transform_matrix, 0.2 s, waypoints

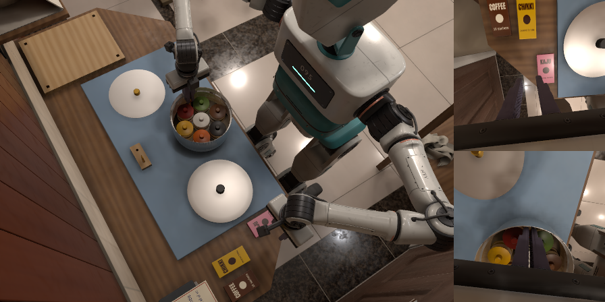R 381 -242 86, 0 0 -100, -100 5 0, 4. L 420 291 153, 0 0 -100, 0 -100 0, 28. Base. Camera 711 334 1259, -26 -27 -93, -82 57 6
right matrix: -0.054 -0.999 -0.003 0.381 -0.999 0.054 0.000 -0.242 0.000 0.003 -1.000 0.086; gripper: 0.004
left matrix: 1.000 -0.002 -0.002 0.420 -0.002 -1.000 0.001 0.291 -0.002 -0.001 -1.000 0.153; gripper: 0.028
base: 0.000 0.000 0.000

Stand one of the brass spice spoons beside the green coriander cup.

right matrix: -0.054 -0.999 -0.002 0.381 -0.999 0.054 0.001 -0.242 -0.001 0.002 -1.000 0.082; gripper: 0.000
